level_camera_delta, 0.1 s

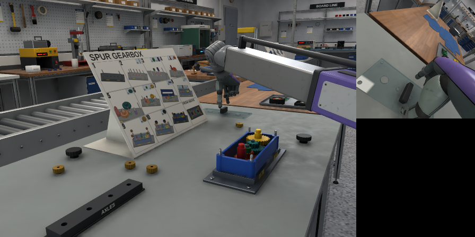R 181 240 1161, 0 100 0, 53 0 85, 38, tips 15 8 122, 15 87 123, 7 36 87, -9 31 78, -18 32 70. Base. Camera 1137, -1 25 97, 100 2 0

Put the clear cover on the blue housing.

R500515499500500500501t500500500i500499500m500500500r500500499l500500501 B500500500
